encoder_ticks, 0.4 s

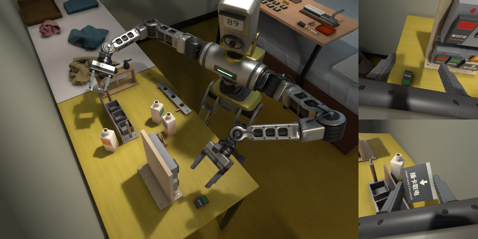R joints 96 96 -96 93 -37 39 -89, 494 -459 222, 80 47 -37, 59 -67 44, 57. L joints 120 52 -123 119 50 -46 64, 540 179 187, 77 -18 -62, -34 -93 -14, 86. Torso joints 328. Base. Camera 877 345 995, -48 -38 -79, -62 78 0
3138,3138,961,3102,1628,2494,1040,57,3418,2644,645,3403,2619,1522,2772,86,328,0,0,2048

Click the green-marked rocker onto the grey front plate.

3153,3154,904,3283,1720,2280,826,47,3455,2566,621,3302,2905,1533,2451,86,328,0,0,2048
